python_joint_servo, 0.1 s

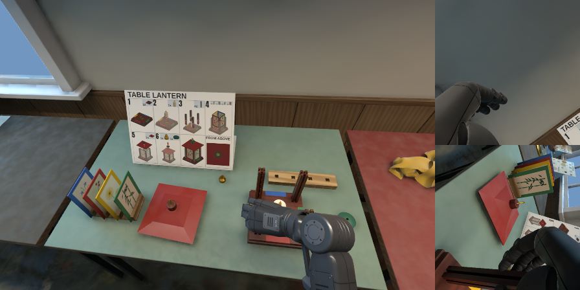R joints -18 41 35 109 83 -77 -95, 349 -445 146, 52 -14 -84, 26 97 0, 15, tips 15 35 124, 22 65 125, 4 65 123, -12 74 122, -28 76 109. L joints 90 23 -42 98 47 -88 35, 548 63 586, 47 -17 -87, -81 30 -50, 96, tips 15 12 123, 21 -106 124, 4 -106 125, -13 -107 122, -28 -104 102. Torso joints 381. Base. Camera 101 -330 750, 66 -4 -75, -13 -99 -6
right.servo_j([-0.317, 0.723, 0.610, 1.910, 1.452, -1.351, -1.661])
right.gripper.move(0.015)
right.move_thumb(0.015, 0.035, 0.124)
right.move_index(0.022, 0.065, 0.125)
right.move_middle(0.004, 0.065, 0.123)
right.move_ring(-0.012, 0.074, 0.122)
right.move_little(-0.028, 0.076, 0.109)
left.servo_j([1.578, 0.398, -0.738, 1.704, 0.818, -1.534, 0.617])
left.gripper.move(0.096)
left.move_thumb(0.015, 0.012, 0.123)
left.move_index(0.021, -0.106, 0.124)
left.move_middle(0.004, -0.106, 0.125)
left.move_ring(-0.013, -0.107, 0.122)
left.move_little(-0.028, -0.104, 0.102)
torso.move(0.381)
base.move(0.000, 0.000, 0.000)

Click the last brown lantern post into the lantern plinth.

right.servo_j([-0.315, 0.727, 0.612, 1.909, 1.453, -1.353, -1.659])
right.gripper.move(0.000)
right.move_thumb(0.016, 0.052, 0.118)
right.move_index(0.022, 0.056, 0.122)
right.move_middle(0.004, 0.058, 0.120)
